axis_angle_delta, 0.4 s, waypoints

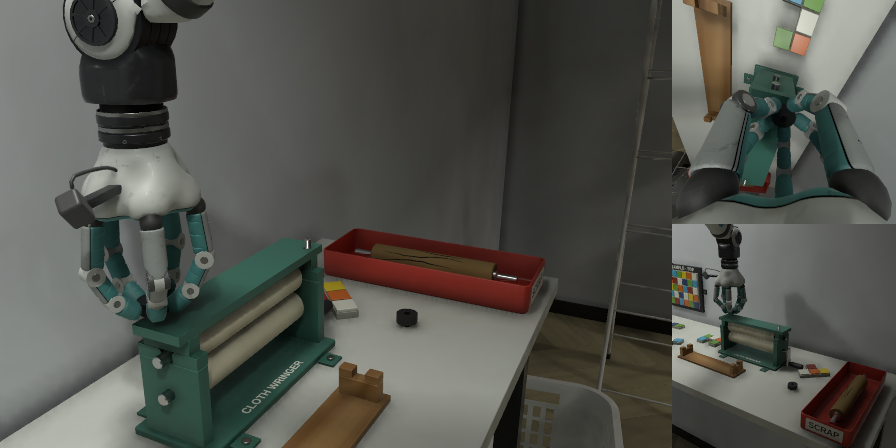R 721 114 154, 0 0 -100, 76 -65 0, 22, tips 0 -19 146, 19 -7 145, 12 15 146, -11 16 146, -19 -5 146. Camera 327 531 409, 41 -85 -32, -90 -44 0

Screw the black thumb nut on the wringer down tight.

position: 0.0 -0.1 0.1; rotation: 0.00 0.00 -1.00 47.2; gripper: 0.8; thumb: 0.0 1.3 -0.7; index: -1.7 0.7 -1.1; middle: -1.5 -1.5 -1.2; ring: 1.2 -1.5 -1.0; little: 2.1 0.3 -1.2
